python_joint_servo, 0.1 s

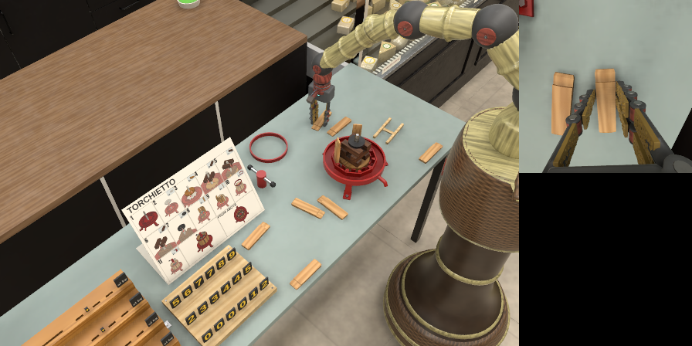R joints 13 48 46 45 0 41 85, 708 -160 23, 0 0 -100, 99 -14 0, 35. Torso joints 416. Base. Camera 249 1228 1415, 31 -57 -76, -91 -42 -5
arm.servo_j([0.234, 0.843, 0.795, 0.787, 0.002, 0.712, 1.475])
arm.gripper.move(0.035)
torso.move(0.416)
base.move(0.000, 0.000, 0.000)

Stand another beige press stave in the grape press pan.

arm.servo_j([0.234, 0.841, 0.796, 0.789, 0.002, 0.709, 1.475])
arm.gripper.move(0.021)
